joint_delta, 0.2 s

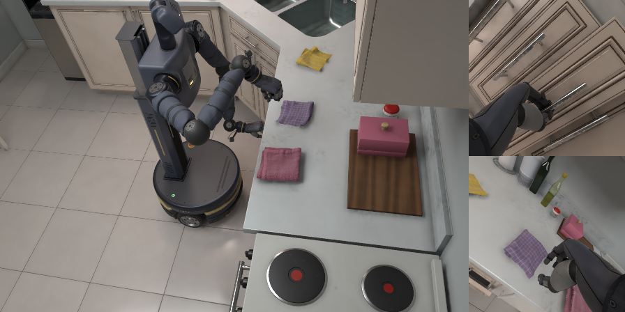R joints 103 47 -77 115 -107 87 -120, 527 -152 1035, 5 0 -100, 99 12 5, 12, tips 15 28 125, 15 66 126, 7 44 74, -10 40 66, -22 39 60. L joints 18 23 -94 68 -69 -76 133, 431 114 485, 71 0 -71, -71 -1 -71, 0, tips 16 -43 122, 23 -52 125, 6 -48 123, -10 -43 56, -22 -42 51. Torso joints 573. Base. Camera 765 -1379 2196, -22 60 -77, 97 21 -11

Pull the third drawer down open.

R500501501503500501502499t500499500i500500500m500500500r500500500l501500500 L488510499525492482489500t507457468i494525486m498520485r500500500l501500500 B500500500
